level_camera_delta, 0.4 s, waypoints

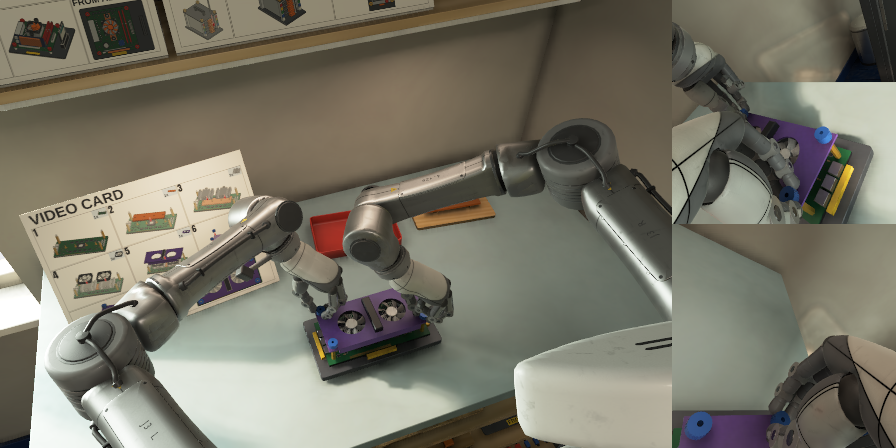R 141 830 570, 0 100 0, 97 0 -24, 8, tips 17 39 133, 25 63 134, 7 65 135, -11 46 61. L -57 830 582, -1 100 0, -97 -1 24, 9, tips 17 -38 134, 26 -64 135, 6 -63 135, -11 -46 60. Base. Camera 1734, -2 72 70, 100 3 0

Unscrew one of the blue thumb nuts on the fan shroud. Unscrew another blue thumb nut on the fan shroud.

R499500498500402499492t501521491i498491496m499488494r500500499 L498500498500402500491t500488496i499507498m500506497r500500500 B500500500
